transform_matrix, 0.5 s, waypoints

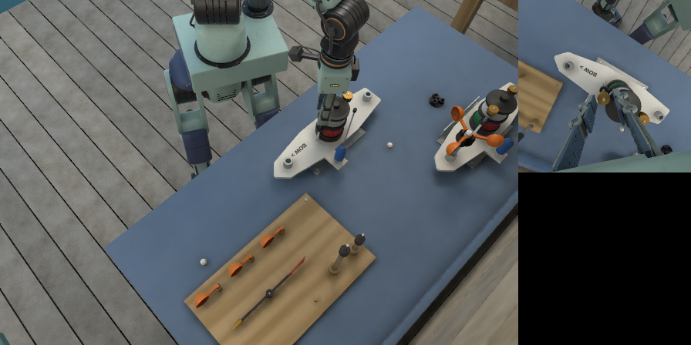R 324 167 179, -1 0 -100, -94 34 1, 34. Base. Camera 852 -168 1004, -45 15 -88, 31 95 0
matrix: -0.341 -0.940 -0.010 0.324 -0.940 0.341 0.001 0.167 0.003 0.010 -1.000 0.179; gripper: 0.034
base: 0.000 0.000 0.000

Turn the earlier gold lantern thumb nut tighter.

matrix: -0.170 -0.985 -0.012 0.324 -0.985 0.170 -0.001 0.167 0.003 0.011 -1.000 0.204
